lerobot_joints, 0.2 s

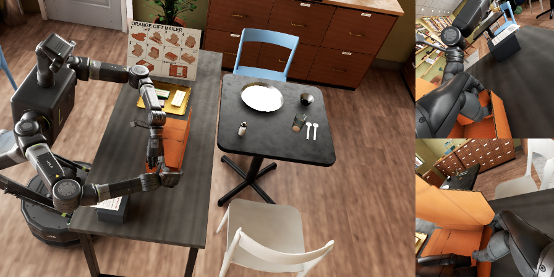R joints 94 47 -93 79 123 -34 40, 636 -133 75, -15 86 -50, 96 0 -29, 45, tips 17 7 126, 15 90 126, 6 43 69, -10 40 61, -21 40 55. L joints 94 14 -86 79 99 -46 -23, 538 -122 56, 4 -17 -98, -15 97 -17, 11, tips 14 -26 123, 16 -61 125, 6 -44 71, -10 -40 63, -21 -39 57. Torso joints 173. Base. Camera 738 -1106 1385, 2 67 -74, 99 11 13
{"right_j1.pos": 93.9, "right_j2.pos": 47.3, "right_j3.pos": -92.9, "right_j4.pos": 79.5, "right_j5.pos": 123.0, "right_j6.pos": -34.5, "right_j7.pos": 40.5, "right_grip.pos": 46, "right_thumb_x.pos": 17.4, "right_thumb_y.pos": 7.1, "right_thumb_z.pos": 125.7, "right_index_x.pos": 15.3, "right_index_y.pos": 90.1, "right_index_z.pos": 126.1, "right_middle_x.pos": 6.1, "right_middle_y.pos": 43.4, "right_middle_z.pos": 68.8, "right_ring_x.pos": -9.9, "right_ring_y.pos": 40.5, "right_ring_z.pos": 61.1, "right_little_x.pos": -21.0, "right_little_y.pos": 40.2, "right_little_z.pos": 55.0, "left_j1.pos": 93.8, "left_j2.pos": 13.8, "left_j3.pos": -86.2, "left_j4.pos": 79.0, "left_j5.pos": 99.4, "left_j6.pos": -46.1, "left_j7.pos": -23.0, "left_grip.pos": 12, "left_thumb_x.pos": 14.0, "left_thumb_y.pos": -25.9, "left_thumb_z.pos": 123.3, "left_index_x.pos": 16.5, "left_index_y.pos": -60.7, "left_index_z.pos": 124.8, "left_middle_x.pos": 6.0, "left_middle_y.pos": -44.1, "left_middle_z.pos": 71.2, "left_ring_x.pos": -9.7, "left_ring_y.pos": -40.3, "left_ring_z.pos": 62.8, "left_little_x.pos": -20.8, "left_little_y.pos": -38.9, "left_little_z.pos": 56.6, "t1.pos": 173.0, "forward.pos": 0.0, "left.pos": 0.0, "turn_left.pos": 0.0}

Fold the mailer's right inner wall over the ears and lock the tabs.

{"right_j1.pos": 93.5, "right_j2.pos": 50.9, "right_j3.pos": -88.6, "right_j4.pos": 78.1, "right_j5.pos": 124.9, "right_j6.pos": -40.9, "right_j7.pos": 26.2, "right_grip.pos": 47, "right_thumb_x.pos": 15.4, "right_thumb_y.pos": 5.1, "right_thumb_z.pos": 124.7, "right_index_x.pos": 15.3, "right_index_y.pos": 88.1, "right_index_z.pos": 126.1, "right_middle_x.pos": 6.1, "right_middle_y.pos": 43.4, "right_middle_z.pos": 66.4, "right_ring_x.pos": -9.9, "right_ring_y.pos": 41.5, "right_ring_z.pos": 59.1, "right_little_x.pos": -21.0, "right_little_y.pos": 41.2, "right_little_z.pos": 53.0, "left_j1.pos": 91.7, "left_j2.pos": 14.9, "left_j3.pos": -85.3, "left_j4.pos": 79.2, "left_j5.pos": 100.2, "left_j6.pos": -44.8, "left_j7.pos": -25.1, "left_grip.pos": 0, "left_thumb_x.pos": 16.0, "left_thumb_y.pos": -35.9, "left_thumb_z.pos": 121.3, "left_index_x.pos": 17.5, "left_index_y.pos": -48.7, "left_index_z.pos": 120.8, "left_middle_x.pos": 6.0, "left_middle_y.pos": -44.0, "left_middle_z.pos": 68.9, "left_ring_x.pos": -9.7, "left_ring_y.pos": -40.4, "left_ring_z.pos": 60.4, "left_little_x.pos": -20.8, "left_little_y.pos": -39.9, "left_little_z.pos": 54.6, "t1.pos": 173.1, "forward.pos": 0.0, "left.pos": 0.1, "turn_left.pos": 0.0}
